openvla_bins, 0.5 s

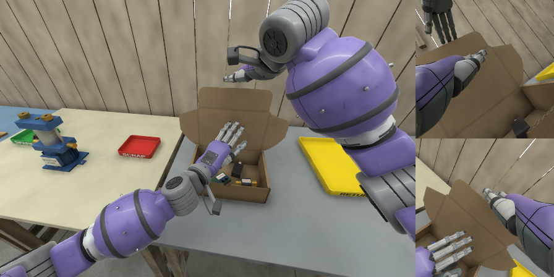R 96 -91 451, -1 71 71, -7 -70 71, 29, tips 56 104 74, 26 143 97, 4 153 102, -17 145 97. L 72 57 543, 43 11 89, -36 93 6, 30, tips 56 -104 74, 27 -144 97, 4 -153 102, -18 -145 98. Base. Head 8 37. Camera 1282, 0 -79 -61

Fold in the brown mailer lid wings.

120 158 122 126 128 129 78 128 128 128 128 128 128 128 128 128 128 128 128 128 128 128 128 128 128 80 128 128 128 128 128 128 128 128 128 128 128 128 128 128 128 128 128
